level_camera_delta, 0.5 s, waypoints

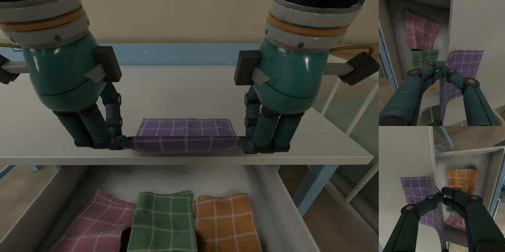R 96 160 206, 2 96 28, 0 28 -96, 0, tips 0 -6 143, 12 7 145, -12 8 145. L -113 157 205, 0 96 29, 0 -29 96, 0, tips 0 5 146, 12 -2 147, -12 -4 146. Base. Head 0 34. Camera 1058, 0 56 83, 100 0 0

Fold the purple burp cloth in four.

R500480518484501500500t500505498i500495498m500497499 L500480519485500500500t500488494i500509496m500508497 B500500500
